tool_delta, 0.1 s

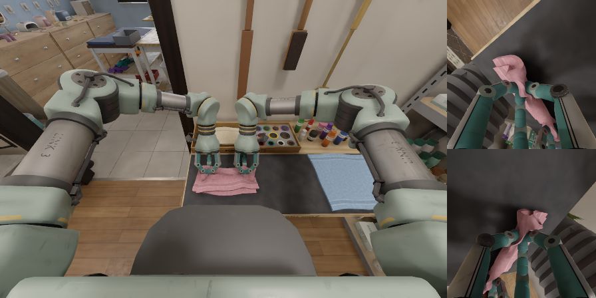R 84 492 319, 0 89 -45, 0 -45 -89, 2, tips 0 -12 145, 6 5 144, -5 6 144. L -57 490 318, 1 90 -45, 0 45 90, 3, tips 0 11 143, 7 -6 143, -5 -6 142. Base. Head 0 49. Camera 540, 0 75 66, 100 0 0

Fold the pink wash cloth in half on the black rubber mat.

R500493504501500500528t500527482i471481473m527482474 L500507505499500500515t500479487i475515479m523516480 B500500500
